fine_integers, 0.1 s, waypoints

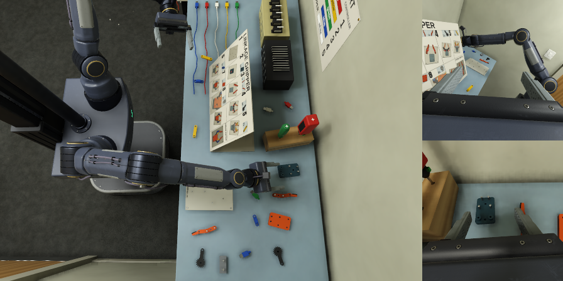R 801 -263 877, 85 12 -52, 12 -99 -3, 80. L 419 199 1085, 16 -98 -7, -91 -18 37, 110. Base. Camera 542 -432 1917, 0 30 -96, 100 -3 -1
80108,-26278,87692,-26606,-1369,-14946,8000,41919,19911,108522,15213,-8558,10201,11000,0,0,0

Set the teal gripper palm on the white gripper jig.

84234,-23316,85671,-27263,-1216,-14645,8000,41905,19982,108516,15202,-8565,10204,11000,0,3,0
